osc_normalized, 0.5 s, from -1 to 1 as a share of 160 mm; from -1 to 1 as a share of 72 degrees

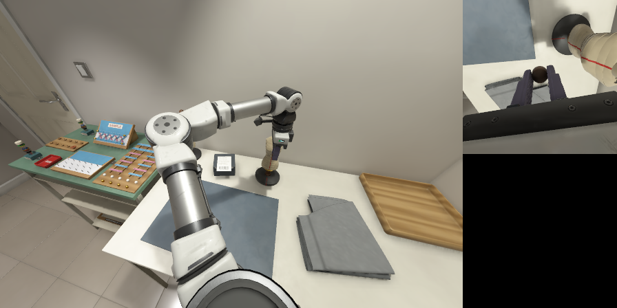R 748 -87 253, -1 0 -100, 100 -1 -1, 24. Base. Head 9 40. Camera 254 13 656, 75 12 -65, 15 -99 0

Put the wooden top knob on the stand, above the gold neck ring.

[0.494, -0.037, 0.433, 0.002, -0.001, 0.264, 0.99, 0.000, 0.000, 0.000, 0.000, 0.000]
